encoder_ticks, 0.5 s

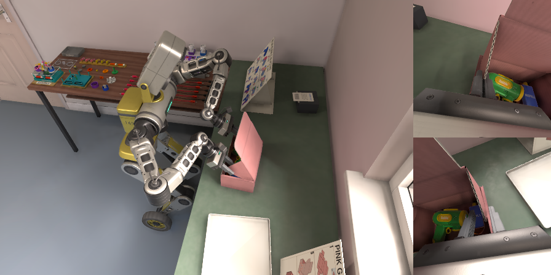R joints 102 60 -100 137 50 -82 88, 446 -214 901, 69 -8 -72, -13 -99 -1, 30. L joints 113 12 -120 123 38 -82 124, 469 13 887, 87 -5 -50, -5 -100 2, 2. Torso joints 285. Base. Camera 529 -945 1942, -17 64 -75, 98 20 -5
3207,2735,912,3603,2620,1117,3050,30,3334,2179,681,3449,2476,1116,3464,2,285,0,0,2048

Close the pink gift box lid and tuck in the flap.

3331,2856,1051,3424,3123,1066,2427,66,3332,2179,679,3448,2474,1117,3463,0,285,0,0,2048
